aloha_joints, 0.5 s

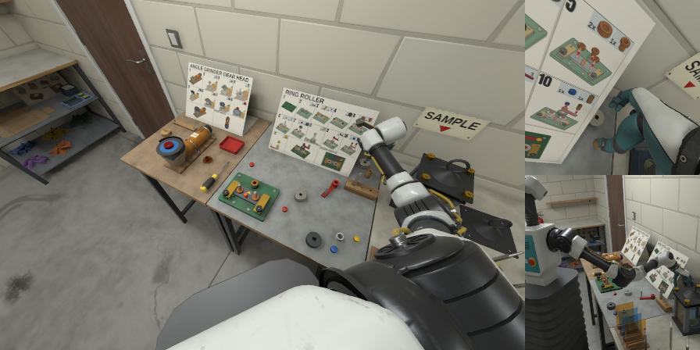R joints 13 52 69 20 -65 54, 414 -693 115, 0 -1 -100, 44 -90 1, 63, tips 15 7 125, 24 86 126, 6 86 126, -10 40 66, -22 39 59. Torso joints 456. Base. Head -22 52. Camera 60 -35 701, 57 -23 -79, -38 -93 0
[0.224, 0.899, 1.202, 0.347, -1.134, 0.945, 0.66, 0.015, 0.007, 0.125, 0.024, 0.086, 0.126, 0.006, 0.086, 0.126, -0.010, 0.040, 0.066, -0.022, 0.039, 0.059, 0.456, 0.000, 0.000, 0.000, -0.385, 0.908]

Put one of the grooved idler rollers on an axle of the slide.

[0.146, 0.799, 1.660, 0.161, -1.652, 1.333, 0.67, 0.015, 0.007, 0.124, 0.024, 0.086, 0.126, 0.006, 0.087, 0.126, -0.010, 0.041, 0.066, -0.021, 0.039, 0.059, 0.456, 0.000, 0.000, 0.000, -0.385, 0.908]
